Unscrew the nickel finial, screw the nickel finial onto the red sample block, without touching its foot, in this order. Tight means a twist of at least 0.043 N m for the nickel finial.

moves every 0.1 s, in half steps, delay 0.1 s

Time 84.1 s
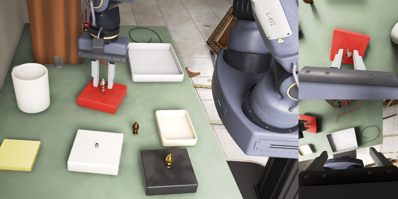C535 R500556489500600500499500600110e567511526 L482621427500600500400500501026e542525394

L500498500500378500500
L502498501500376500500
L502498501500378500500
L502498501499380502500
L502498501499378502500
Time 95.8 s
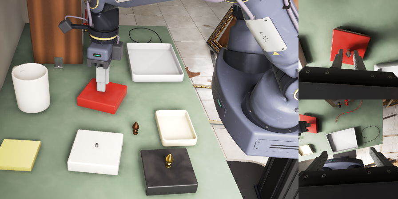C535 R500556489500600500499500600110e567511526 L482622427500600500513500599026e539532383

L504498501500450500500
L504498501500400500500
L502498501499380502500
L500498500499378502500
L502498501500376500500
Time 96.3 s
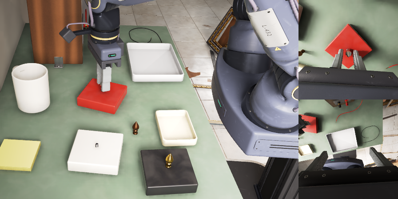C535 R500556489500600500499500600110e567511526 L482622427500600500448500585026e540529387

L502498501500376500500
L503498499500378500500
L503498499500378500500
L502498501500376500500
L502498501500380500500
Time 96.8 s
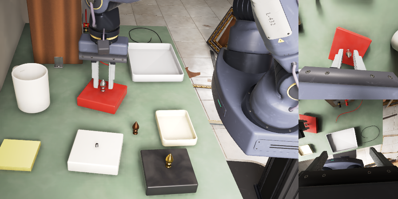C535 R500556489500600500499500600110e567511526 L482622427500600500401500488026e542525394

L502498501500378500500
L502498501500376500500
L502498501500378500500
L502498501500378500500
L502498501500376500500
